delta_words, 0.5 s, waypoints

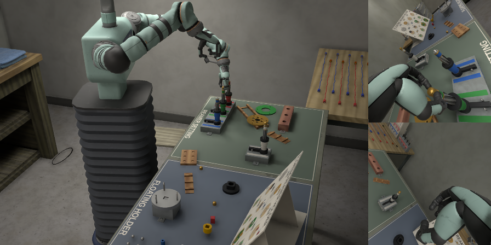R 80 559 1481, 0 100 0, 100 0 -9, 14, tips 14 21 91, 14 58 92, 5 36 62. L 170 886 1919, 0 100 -1, -21 1 98, 8, tips 24 -24 90, 15 -53 93, 6 -37 54. Base. Camera 1952, -2 49 87, 100 3 0

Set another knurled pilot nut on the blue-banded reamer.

R right 0 tipaway 0 open 1t500499500i500500500m500500500 L right 0 open 10t490506500i499492499m500500508 B500500500
